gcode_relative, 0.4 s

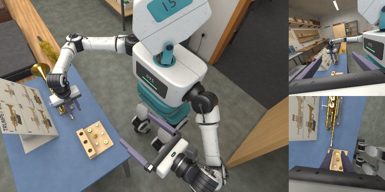R 475 -233 183, 0 0 -100, -99 11 0, 35. L 358 157 450, 10 -99 -13, -99 -9 -6, 128. Base. Camera 508 326 995, -40 -39 -83, -74 67 4

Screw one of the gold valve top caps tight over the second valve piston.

T1 G91 G1 X-7.4 Y84.5 Z-19.1
